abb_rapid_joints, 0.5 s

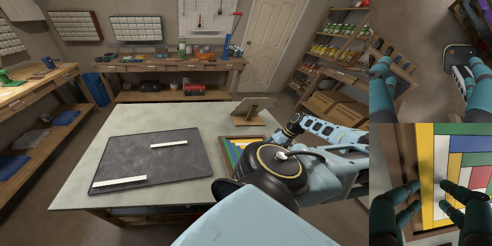R joints 89 136 -114 78 109 -70 -110, 39 -667 52, 16 15 -98, 69 69 22, 27, tips 19 -22 131, 19 22 131, -19 21 131, -19 -22 131. L joints 71 82 -46 107 -85 115 -64, 392 411 304, 0 0 -100, 0 -100 0, 112, tips 19 66 131, 19 -66 131, -19 -66 131, -19 66 131. Torso joints 726. Base. Head -47 42. Camera 107 -62 613, 50 -55 -67, -73 -68 0
T_ROB_R: MoveAbsJ [89.0,136.3,-113.7,77.5,109.3,-70.1,-110.0], vmax, fine, tool0;
T_ROB_R: g_MoveTo 27.5;
T_ROB_R: Set_thumb [18.8,-22.1,130.5];
T_ROB_R: Set_index [18.6,21.6,130.8];
T_ROB_R: Set_middle [-18.6,21.4,130.5];
T_ROB_R: Set_ring [-18.6,-22.3,130.8];
T_ROB_L: MoveAbsJ [71.3,81.8,-46.2,107.3,-84.7,115.0,-64.3], vmax, fine, tool0;
T_ROB_L: g_MoveTo 111.7;
T_ROB_L: Set_thumb [18.6,66.1,131.0];
T_ROB_L: Set_index [18.6,-66.1,131.0];
T_ROB_L: Set_middle [-18.6,-66.1,131.0];
T_ROB_L: Set_ring [-18.6,66.1,131.0];
Set_torso [725.5];
Set_base [0.0,0.0,0.0];
Set_head [-47.3,42.0];

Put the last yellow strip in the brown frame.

T_ROB_R: MoveAbsJ [83.4,138.6,-107.9,88.5,108.7,-69.6,-95.9], vmax, fine, tool0;
T_ROB_R: g_MoveTo 27.7;
T_ROB_R: Set_thumb [18.8,-22.2,131.5];
T_ROB_R: Set_index [18.6,21.1,130.7];
T_ROB_R: Set_middle [-18.6,21.5,130.5];
T_ROB_R: Set_ring [-18.6,-21.8,130.8];
T_ROB_L: MoveAbsJ [71.3,81.8,-46.2,107.2,-84.7,115.0,-64.4], vmax, fine, tool0;
Set_base [0.1,0.1,0.0];
